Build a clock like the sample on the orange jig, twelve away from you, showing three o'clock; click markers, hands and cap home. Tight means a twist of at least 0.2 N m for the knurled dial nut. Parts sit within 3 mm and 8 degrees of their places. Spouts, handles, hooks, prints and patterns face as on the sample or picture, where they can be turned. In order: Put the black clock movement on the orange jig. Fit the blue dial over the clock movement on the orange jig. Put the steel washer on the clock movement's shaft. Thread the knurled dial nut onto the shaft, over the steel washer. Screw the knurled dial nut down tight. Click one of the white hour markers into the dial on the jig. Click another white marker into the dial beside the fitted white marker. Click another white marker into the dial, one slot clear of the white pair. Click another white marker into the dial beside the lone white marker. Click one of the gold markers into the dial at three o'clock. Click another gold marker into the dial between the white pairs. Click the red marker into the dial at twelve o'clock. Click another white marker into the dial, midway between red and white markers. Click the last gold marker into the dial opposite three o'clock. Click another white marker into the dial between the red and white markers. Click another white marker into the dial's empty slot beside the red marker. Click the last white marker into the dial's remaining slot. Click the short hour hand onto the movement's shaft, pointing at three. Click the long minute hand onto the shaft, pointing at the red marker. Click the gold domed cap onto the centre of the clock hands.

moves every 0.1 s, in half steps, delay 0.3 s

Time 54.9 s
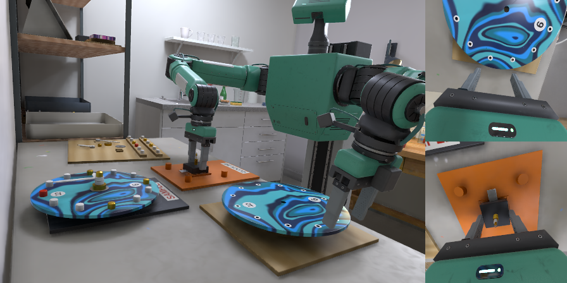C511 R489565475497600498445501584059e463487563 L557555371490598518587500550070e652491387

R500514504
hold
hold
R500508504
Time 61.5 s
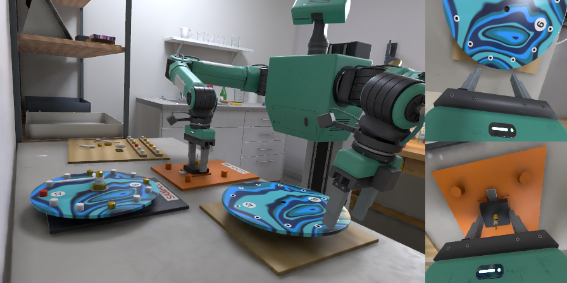C511 R490567476500600500445500584059e463488562 L557555371490598518587500550070e652491387

R498500498
R500500498
R500500500
R500500502
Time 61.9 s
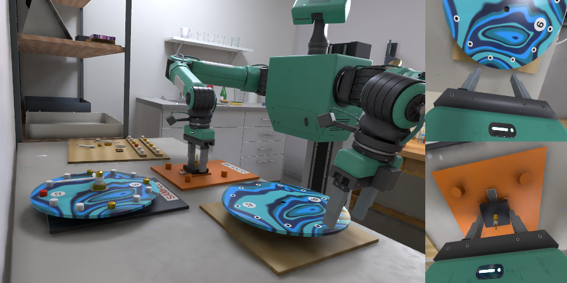C511 R490567475501600500445500583059e463488562 L557555371490598518587500550070e652491387

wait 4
R502500498
R502500496
R506500498
R508500502
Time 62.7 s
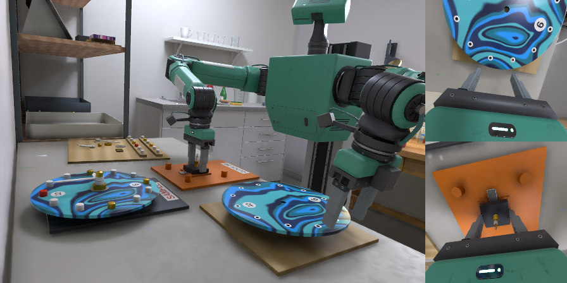C511 R490567475501600500445500584059e463488562 L557555371490598518587500550070e652491387

R506502506
R504502508
R500502510
R496502510
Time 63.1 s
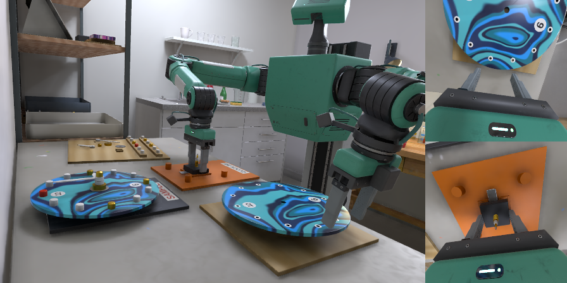C511 R490567475500600501445500583059e463488561 L557555371490598518587500550070e652491387

R494502506
R492502502
R492502498
R496500494
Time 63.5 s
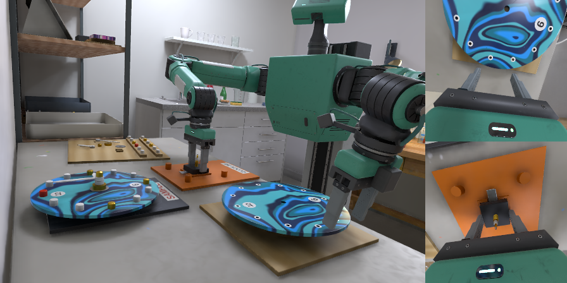C511 R490567476500600500445500583059e463488563 L557555371490598518587500550070e652491387

R500500494
R502500494
R502500500
R500500504
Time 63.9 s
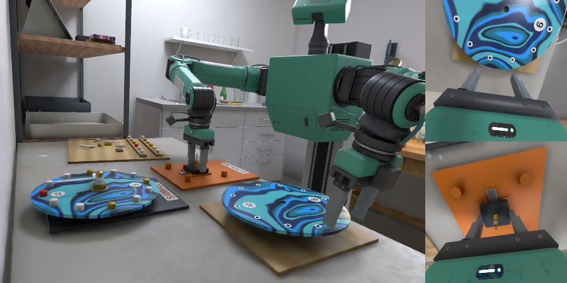C511 R490567475501600501445500583059e463488562 L557555371490598518587500550070e652491387

hold
hold
hold
hold
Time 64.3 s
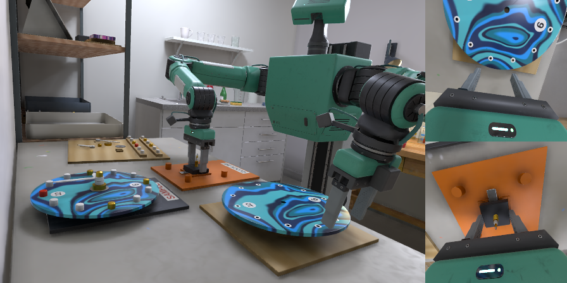C511 R490567475501600501445500583059e463488562 L557555371490598518587500550070e652491387

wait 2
R502500502
R504500500
R504500502
R504500504
R502500506
R500500508
R496500508
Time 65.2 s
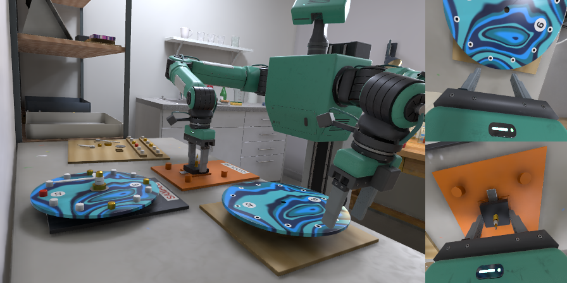C511 R490567475500600500445500584059e463488562 L557555371490598518587500550070e652491387

R496500504
R494500502
R496500498
R498500498
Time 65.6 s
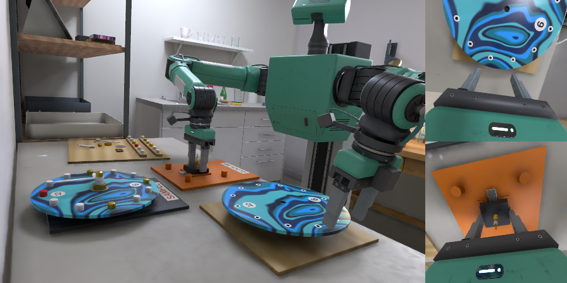C511 R490567476500600500445500583059e463488562 L557555371490598518587500550070e652491387

R500500496
R502500498
R504500500
R502500502
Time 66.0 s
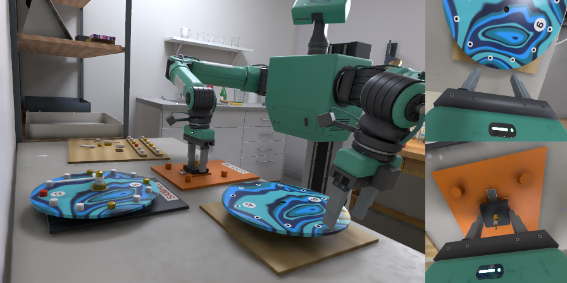C511 R490567475501600501445500583059e463489562 L557555371490598518587500550070e652491387

R500500504
hold
hold
hold
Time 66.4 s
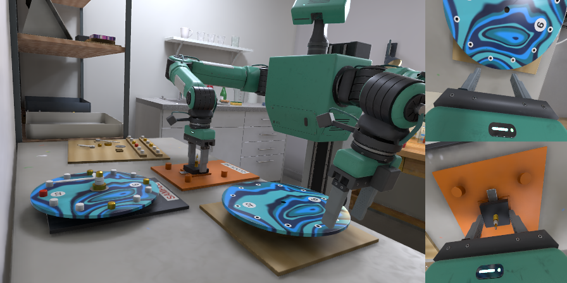C511 R490567475501600500445500584059e463488562 L557555371490598518587500550070e652491387

R504500502
R508500502
R508500506
R506500510
R500500512
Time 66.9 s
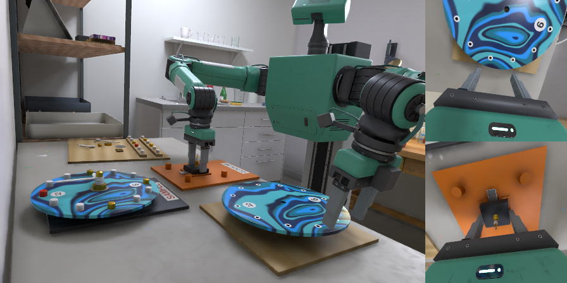C511 R490567475501600500445500584059e463488562 L557555371490598518587500550070e652491387

R496500512
R492500506
R490502502
R492500496
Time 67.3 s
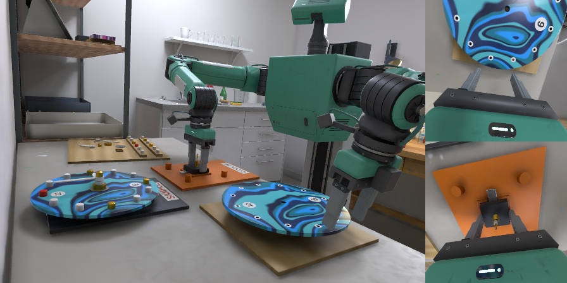C511 R490567476500600499445501583059e463488563 L557555371490598519587500550070e652491387

R496500494
R500500492
R504500494
R506500498
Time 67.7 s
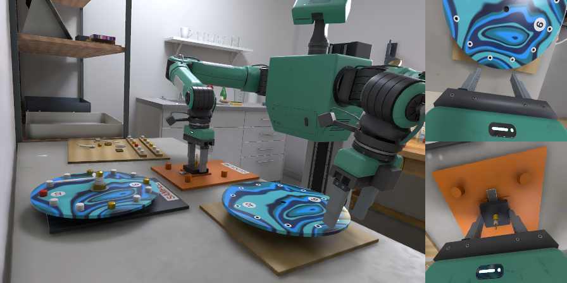C511 R490567475501600501445500583059e463489562 L557555371490598518587500550070e652491387

R508500502
R504500504
R500500504
R498500502
